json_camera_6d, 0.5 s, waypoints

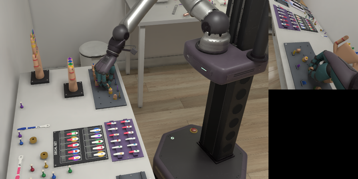R -125 -24 1469, -2 81 59, -65 44 -62, 9, tips 15 33 125, 24 57 126, 7 57 126, -10 40 66, -21 39 59. Base. Camera 1629, 1 -81 -58
{"arm": {"position": [-0.125, -0.024, 1.469], "rotation": [0.762, 0.392, -0.516, -0.648, 0.437, -0.624], "gripper": 0.009, "thumb": [0.015, 0.033, 0.125], "index": [0.024, 0.057, 0.126], "middle": [0.007, 0.057, 0.126], "ring": [-0.010, 0.040, 0.066], "little": [-0.021, 0.039, 0.059]}, "base": [0.000, 0.000, 0.000]}

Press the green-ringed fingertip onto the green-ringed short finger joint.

{"arm": {"position": [-0.125, -0.024, 1.470], "rotation": [0.762, 0.392, -0.516, -0.648, 0.437, -0.624], "gripper": 0.000, "thumb": [0.016, 0.046, 0.121], "index": [0.023, 0.052, 0.124], "middle": [0.006, 0.053, 0.123], "ring": [-0.010, 0.040, 0.059], "little": [-0.020, 0.039, 0.054]}, "base": [0.000, 0.000, 0.000]}
